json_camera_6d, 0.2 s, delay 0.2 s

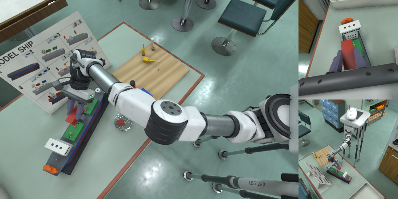R -301 59 594, -33 89 33, -91 -39 15, 28. Base. Camera 1625, 3 -42 -91
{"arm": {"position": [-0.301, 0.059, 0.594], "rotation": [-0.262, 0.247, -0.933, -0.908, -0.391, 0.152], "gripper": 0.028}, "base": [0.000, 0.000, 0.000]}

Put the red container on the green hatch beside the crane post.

{"arm": {"position": [-0.343, 0.111, 0.614], "rotation": [-0.220, 0.264, -0.939, -0.935, -0.333, 0.125], "gripper": 0.017}, "base": [0.000, 0.000, 0.000]}
